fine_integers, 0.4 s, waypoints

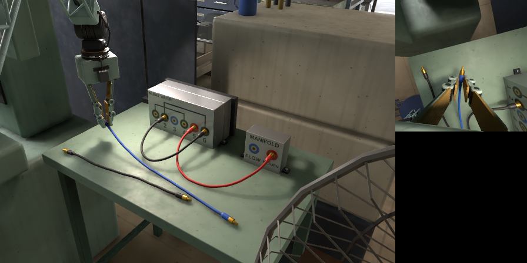R 755 504 86, 1 1 -100, 92 -38 1, 14. Base. Camera 55 -376 675, 71 48 -51, 57 -82 1
75463,50430,8647,-26107,-17470,-168,1386,0,0,0

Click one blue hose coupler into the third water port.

78607,44617,12189,-29345,-11174,-13,15,-16,1,-1
